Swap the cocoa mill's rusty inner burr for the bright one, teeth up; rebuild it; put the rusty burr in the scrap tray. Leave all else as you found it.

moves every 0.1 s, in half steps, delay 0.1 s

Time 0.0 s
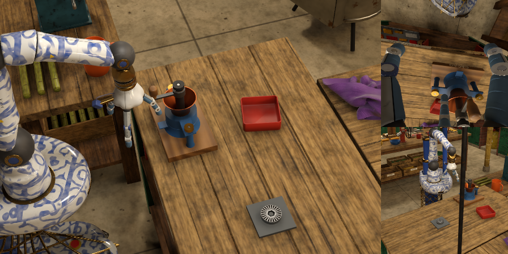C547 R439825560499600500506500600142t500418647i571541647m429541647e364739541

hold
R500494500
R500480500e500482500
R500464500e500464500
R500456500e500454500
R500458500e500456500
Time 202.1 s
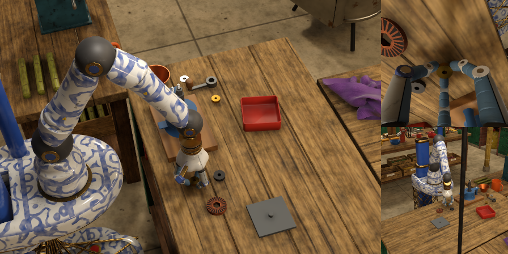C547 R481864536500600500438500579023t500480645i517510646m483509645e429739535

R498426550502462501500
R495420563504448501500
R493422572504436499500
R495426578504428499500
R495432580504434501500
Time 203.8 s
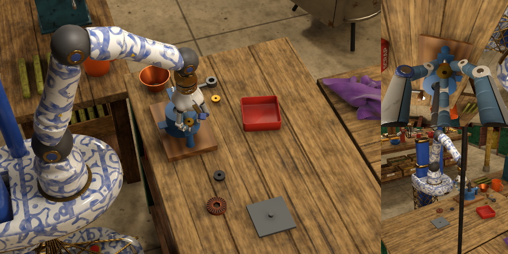C547 R479838569498600505400498504023t500480645i517510646m483509645e416733539

R501506498
R500508500
R500510500
R500510500
R500510500
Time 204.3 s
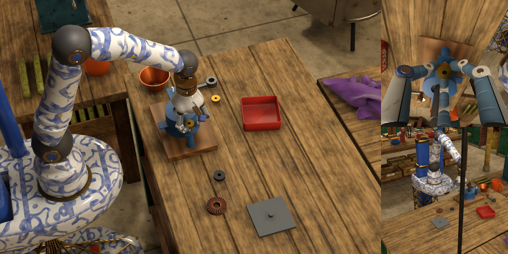C547 R479840569499600504400499504023t500480645i517510646m483509645e416734539

R500498500
Ri483490491m517493492
hold
R500500500
hold
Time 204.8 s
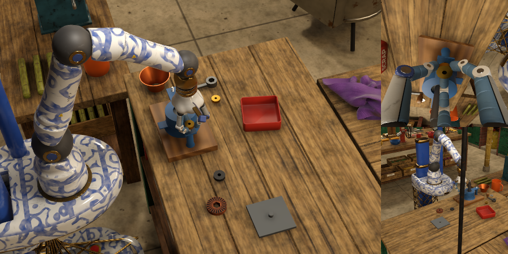C547 R479840568499600504400499504023t500480645i517510646m483509645e416734539

hold
R500490500
R500484500
R500486500
hold
hold
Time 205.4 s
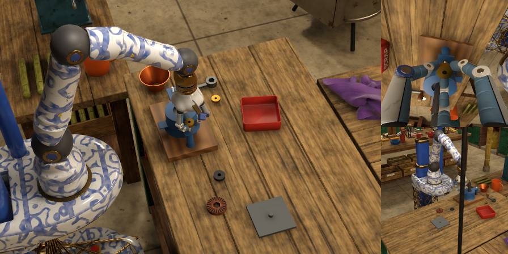C547 R479838569499600505400499504023t500480645i517510646m483509645e415733539

hold
R500502500
R500504500500500502500
R500504500
R500506500
R500508500
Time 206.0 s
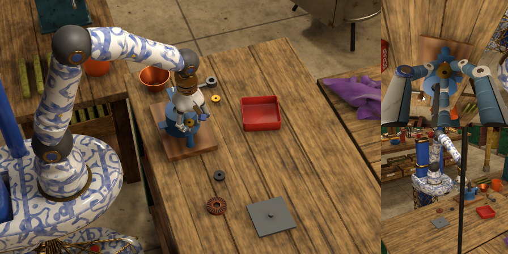C547 R479838569498600505400498504023t500480645i517510646m483509645e416734539

R500510500
R500508498
R500508498
R500500500
R500498500
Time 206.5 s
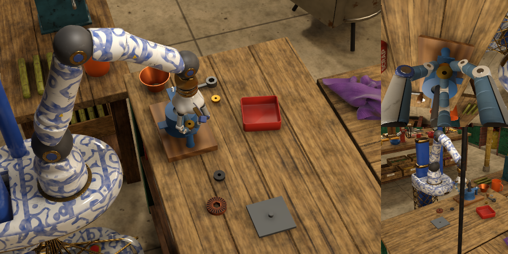C547 R479840569498600505400498504023t500480645i516510645m483509645e417734539

hold
hold
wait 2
R500490500
R500484500
R498486500
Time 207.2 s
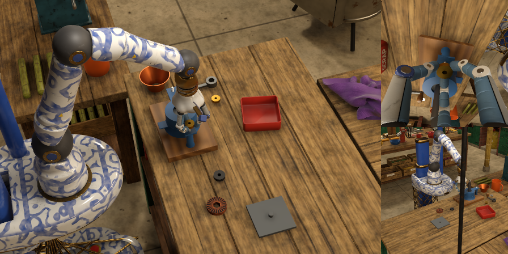C547 R479839569498600505400498504023t500480645i517510646m483509645e417734539

hold
R500500500
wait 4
R499502502
R499506502
R500508502
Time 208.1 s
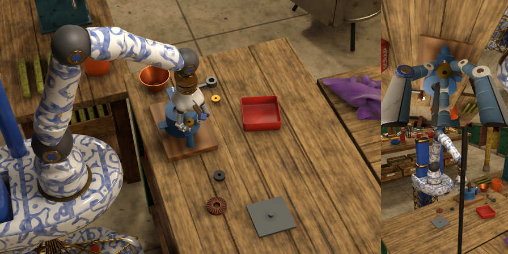C547 R479838569498600505400498504023t500480645i517510646m483509645e416733539

R500510500
R500510500
R500510500
R500500500
hold
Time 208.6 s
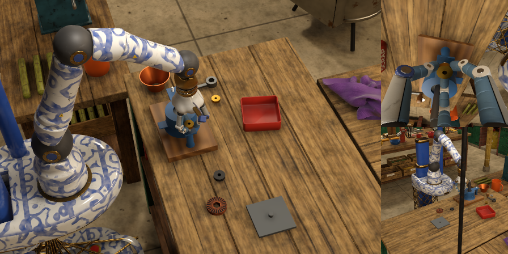C547 R479840569498600505400498504023t500481645i517510646m483510645e417734539

Ri482489490m517493492
hold
hold
hold
hold
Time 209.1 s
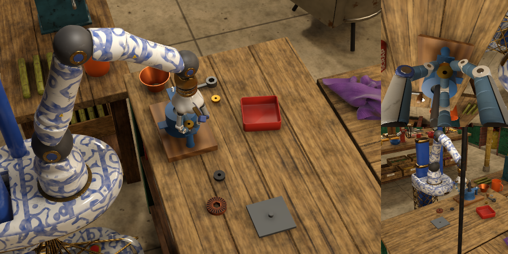C547 R479840569498600505400498504023t500481645i517510646m483510645e417734539

hold
R500502502
R500506502
R500508500
R502510500
R502512500
Rt501512495m516491492
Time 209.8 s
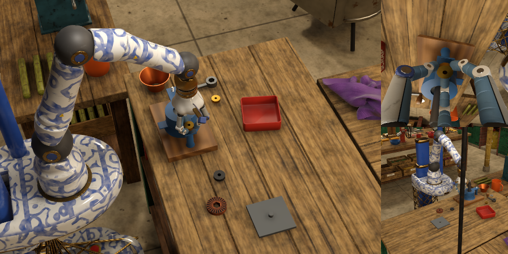C547 R479842569498600505400498504023t500481645i517510646m484510645e418734539

R500504500
R500500500
hold
hold
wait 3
R502500501500550502500
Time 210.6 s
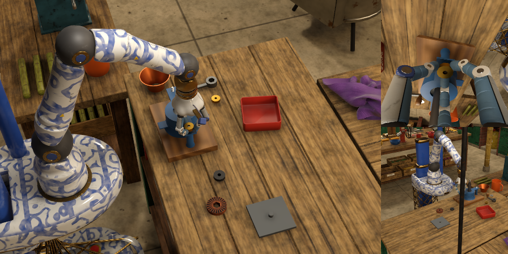C547 R479843569498600505400498504023t500481645i517510646m483510646e418734539

R502500500499600504500
R502500500499622504500
R502500500499624504500t501511495i481490489m516490490
R500500500500624506500
R500500500500624506500
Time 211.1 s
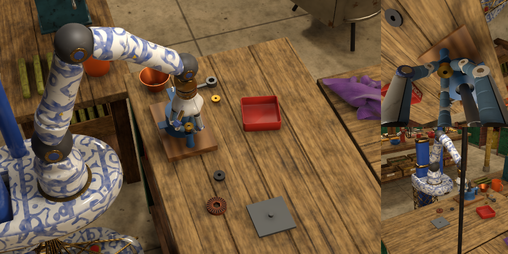C547 R479843569499600504442496581023t500481645i518510646m484510646e417734541

R500500500500624506500
R500500500500622506500
R500500500500622506500t501511495i480490489m515491492
R500500502499622504500
R500500502499622504500
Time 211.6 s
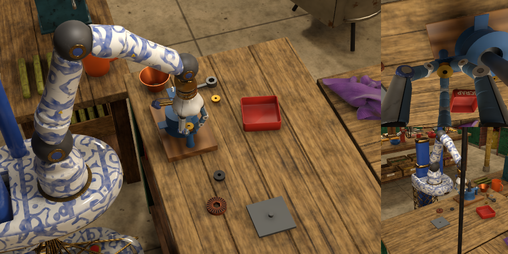C547 R479843569498600504548497588023t500481645i517509646m484509645e416734544

R500500502501622506500t501512495i480491489m515492492
R500500502501622506500
R500500502500624506500
R500500502500622506500
R500500502500622506500
